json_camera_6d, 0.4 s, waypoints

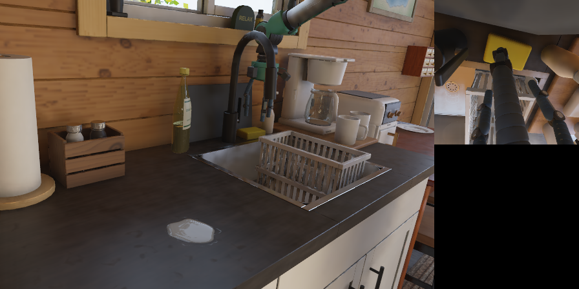R 158 -110 1320, -8 95 29, -13 -30 94, 86. Camera 524, 8 -95 -30
{"arm": {"position": [0.158, -0.110, 1.320], "rotation": [-0.988, -0.040, -0.149, -0.130, -0.300, 0.945], "gripper": 0.086}}

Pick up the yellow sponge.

{"arm": {"position": [0.156, -0.109, 1.325], "rotation": [-0.987, -0.043, -0.154, -0.133, -0.310, 0.941], "gripper": 0.086}}
